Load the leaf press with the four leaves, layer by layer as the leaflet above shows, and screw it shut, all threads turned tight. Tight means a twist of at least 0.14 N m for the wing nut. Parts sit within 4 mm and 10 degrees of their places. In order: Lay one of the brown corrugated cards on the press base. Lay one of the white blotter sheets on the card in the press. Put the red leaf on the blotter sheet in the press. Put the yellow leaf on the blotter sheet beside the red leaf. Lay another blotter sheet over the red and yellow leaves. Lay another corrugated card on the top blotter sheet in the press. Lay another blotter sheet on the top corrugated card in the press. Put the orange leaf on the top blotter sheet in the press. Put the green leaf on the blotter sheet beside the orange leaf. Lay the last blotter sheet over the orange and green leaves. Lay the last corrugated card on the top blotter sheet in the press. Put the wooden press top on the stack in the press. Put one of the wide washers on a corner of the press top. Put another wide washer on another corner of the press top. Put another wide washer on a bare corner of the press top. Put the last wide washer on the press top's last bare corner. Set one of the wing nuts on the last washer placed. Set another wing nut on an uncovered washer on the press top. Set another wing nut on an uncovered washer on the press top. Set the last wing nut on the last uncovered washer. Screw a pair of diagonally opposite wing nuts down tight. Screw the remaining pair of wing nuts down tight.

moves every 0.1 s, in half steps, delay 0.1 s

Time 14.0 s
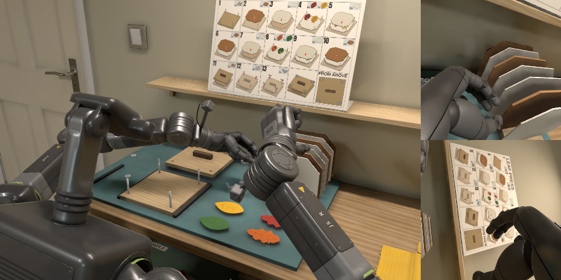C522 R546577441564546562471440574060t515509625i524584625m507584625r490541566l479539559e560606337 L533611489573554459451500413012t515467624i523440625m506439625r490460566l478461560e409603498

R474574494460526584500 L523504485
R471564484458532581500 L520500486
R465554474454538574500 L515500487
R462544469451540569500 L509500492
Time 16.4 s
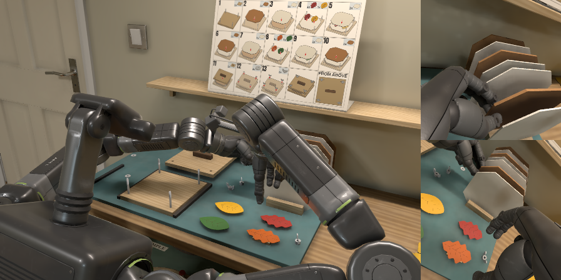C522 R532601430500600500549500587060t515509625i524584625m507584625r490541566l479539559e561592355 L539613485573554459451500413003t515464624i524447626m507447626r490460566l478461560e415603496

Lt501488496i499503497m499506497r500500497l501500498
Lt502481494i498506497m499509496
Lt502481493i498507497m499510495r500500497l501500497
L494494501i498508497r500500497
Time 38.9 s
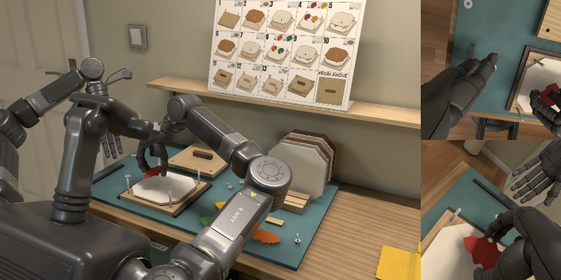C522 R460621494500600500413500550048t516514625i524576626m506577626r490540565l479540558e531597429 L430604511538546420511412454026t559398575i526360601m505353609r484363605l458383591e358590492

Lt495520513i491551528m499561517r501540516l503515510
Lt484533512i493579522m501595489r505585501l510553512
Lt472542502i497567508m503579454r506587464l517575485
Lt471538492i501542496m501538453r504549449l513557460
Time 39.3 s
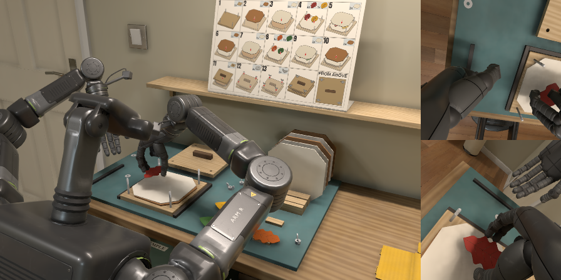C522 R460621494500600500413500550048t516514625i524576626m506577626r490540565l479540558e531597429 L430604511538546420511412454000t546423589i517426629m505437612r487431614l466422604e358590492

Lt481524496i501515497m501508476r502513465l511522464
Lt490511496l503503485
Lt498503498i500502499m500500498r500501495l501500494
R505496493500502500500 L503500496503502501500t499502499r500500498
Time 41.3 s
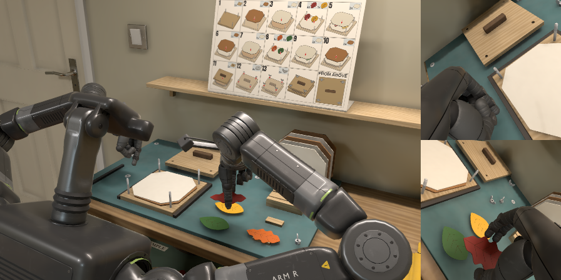C522 R516611440500600501515499599048t515514625i524576626m506577626r490540565l479540558e562594360 L444621504503599485435491424000t521455581i517452624m506456574r490460566l478462560e351593490

R543488455499528498500 L512512489523524503500
R525492472499516498500 L505506493514514501500
R510494490500508500500
L499498498502502499500
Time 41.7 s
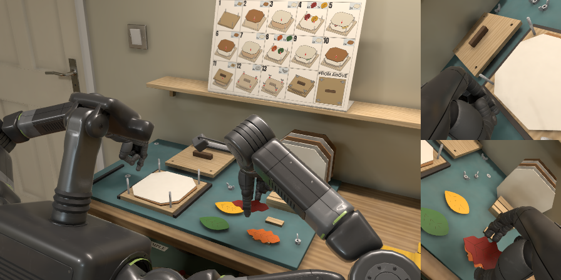C522 R524610432500600501533499594048t515514625i524576626m506577626r490540565l479540558e562596353 L446623502500600500424500435000t521455581i517452624m506456574r490460566l478462560e351594491

hold
hold
hold
L497498499
R496498497 L496498500
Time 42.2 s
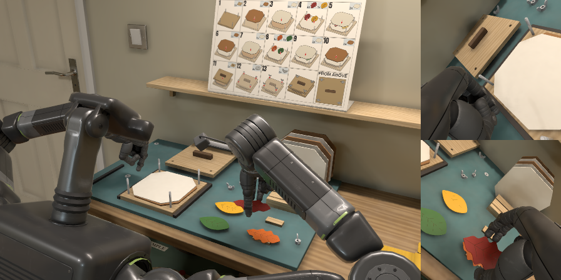C522 R524610432500600500534500594048t515514625i524576626m506577626r490540565l479540558e562596354 L447623502500600500424500435000t521455581i517452624m506456574r490460566l478462560e351594491

hold
R497498499
hold
hold
L499504498
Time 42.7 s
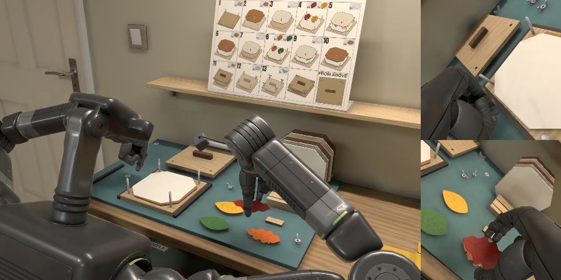C522 R524610432500600500534500594048t515514625i524576626m506577626r490540565l479540558e562596354 L446623502500600500424500435000t521455581i517452624m506456574r490460566l478462560e351594491

Rt501501500 L499510498
L497518499
L497522499
L499524498
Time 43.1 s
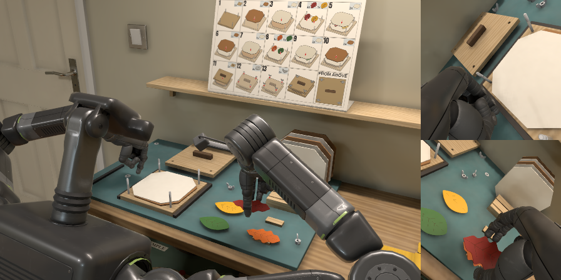C522 R524610432500600500534500594048t516514625i524576626m506577626r490540565l479540558e562596354 L446627503500600500424500435000t521455581i517452624m506456574r490460566l478462560e350596491

L499522498
L502516499
L503510498
L504504495
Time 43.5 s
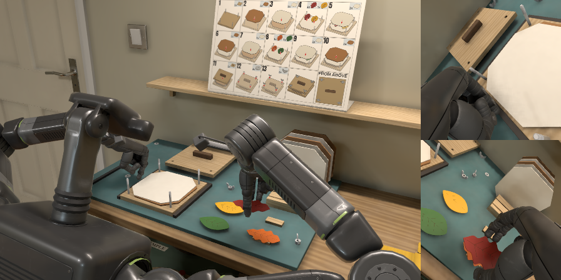C522 R524610432500600500534500594048t516514625i524576626m506577626r490540565l479540558e562596354 L447631502500600500424500435000t521455581i517452624m506456574r490460566l478462560e350597491

L504500495
L504496495
L506496494i499495502
Rt499502500 L506496494i500501500
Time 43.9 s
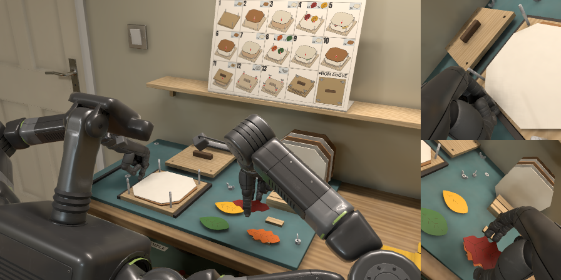C522 R524610432500600500534500594048t516514625i524576626m506577626r490540565l479540558e562596354 L447631502500600500424500435000t521455581i517452624m506456574r490460566l478462560e351597492

L508496493i499497501e506494503
Li500499500e503492498
Re497496499 L507496492
Li499497501
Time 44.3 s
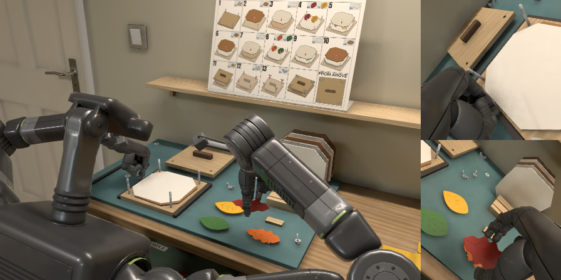C522 R524610432500600500533500594048t515514625i524576626m506577626r490540565l479540558e562596354 L447631502499600501424500435000t521455581i517453624m506456574r490460566l478462560e351596492

Li499496502
L505496493
L503494494i500498501
L503484496i500499500
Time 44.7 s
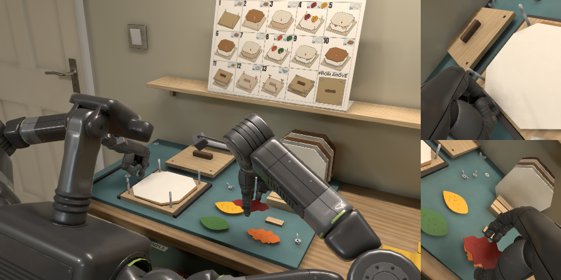C522 R524610432500600500534500594048t515514625i524576626m506577626r490540565l479540558e562595353 L447631502499600501424500435000t521455581i517453624m506456574r490460566l478462560e351596492

L501472497i500500499
L497456499i500501500
L497446499i500502500
L497450499
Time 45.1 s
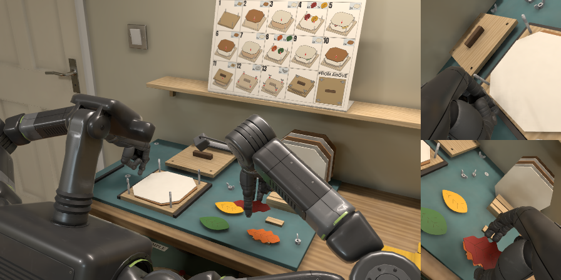C522 R524610432500600500534500594048t515514625i524576626m506577626r490540565l479540558e562595353 L448623502500600500424500435000t521455581i517452624m506456574r490460566l478462560e352594491

L499464498i500499500
L497480499
Li500498501
hold
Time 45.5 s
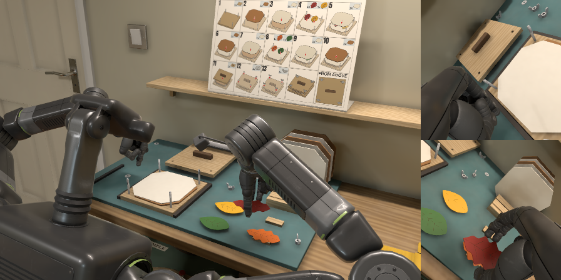C522 R524610432500600500534500594048t515514625i524576626m506577626r490540565l479540558e562595353 L447618502500600500424500435000t521456581i518454624m506456574r490460566l478462560e353592491

hold
L516500505e512494505
L536504512e534488511
L568510519e562486520
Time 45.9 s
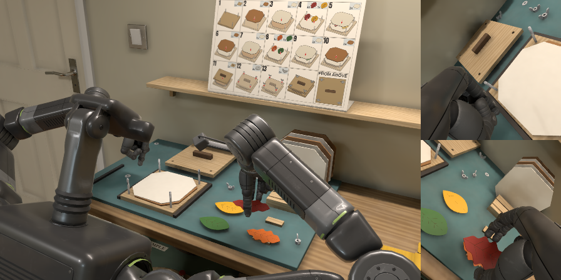C522 R524610432500600501534500594048t515514625i524576626m506577626r490540565l479540558e561595353 L451619503500600500424500435000t521456581i518452624m506456574r490460566l478462560e356591492

L591514527e585488525
L603516532e599492525
L600514531e593496519
L577508523
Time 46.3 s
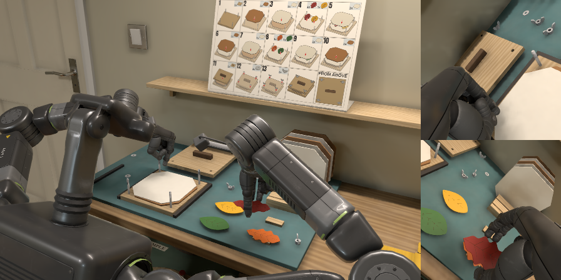C522 R524610432500600500534500594048t515514625i524576626m506577626r490540565l479540558e562595353 L471622510499600500424499435000t521456581i518452624m506456574r490460566l478462560e374589496

L550506515
L523500508501500497500
hold
L497498499
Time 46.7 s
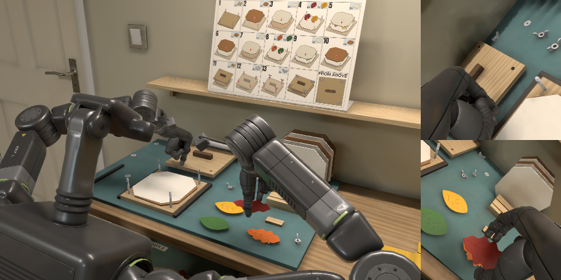C522 R524610432500600501534500594048t515514625i524576626m506577626r490540565l479540558e562595353 L478623512500600500424500435000t521456581i518452624m506456574r490460566l478462560e381589497

hold
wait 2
L497502499
L497508499
L497516499
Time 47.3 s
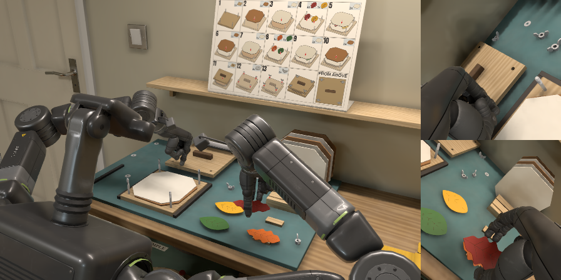C522 R524610432500600501534500594048t515514625i524576626m506577626r490540565l479540558e561595353 L478624512500600500424500435000t521456581i518452624m506456574r490460566l478462560e381589497

L499520498
L499522498
L497522499
L496516497
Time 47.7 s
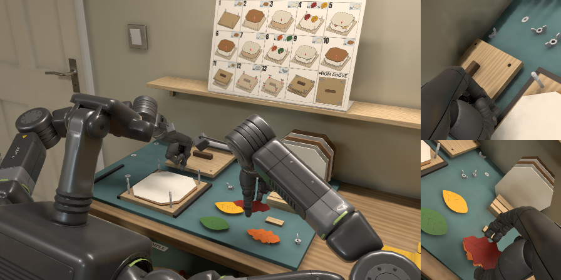C522 R524610432500600500534500594048t515514625i524576626m506577626r490540565l479540558e562595353 L478629512500600500424500435000t521456581i518452624m506456574r490460566l478462560e380592498

L495508496
L494502494
hold
L494498494
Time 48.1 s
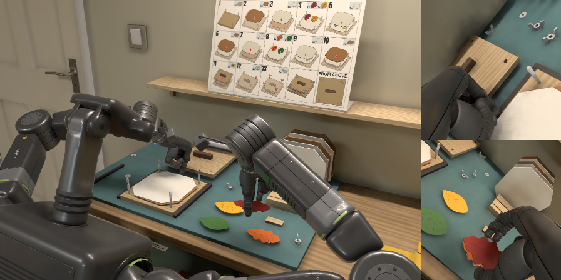C522 R524610432500600500534500594048t515514625i524576626m506577626r490540565l479540558e562595353 L478631511500600500424500435000t521456581i518452624m506456574r490460566l478462560e380592498

L496498493
L496498493
L496498493
L495496496
